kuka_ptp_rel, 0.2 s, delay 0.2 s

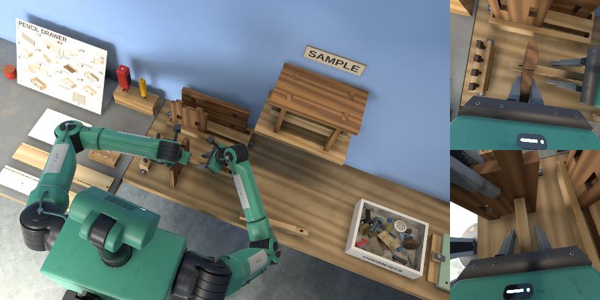R joints 34 25 -33 102 -112 87 -42, 576 -76 79, 4 62 -78, 100 -7 0, 42. L joints 68 21 -77 114 -133 99 81, 543 9 135, 43 -3 -90, -6 -100 0, 18. Torso joints 685. Base. Camera -134 -253 1541, 48 6 -88, 29 -95 9

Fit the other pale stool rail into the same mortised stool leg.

R: PTP_REL {A1 1.27, A2 1.41, A3 1.15, A4 1.79, A5 2.05, A6 2.05, A7 1.56}
L: GRIP(0.0)
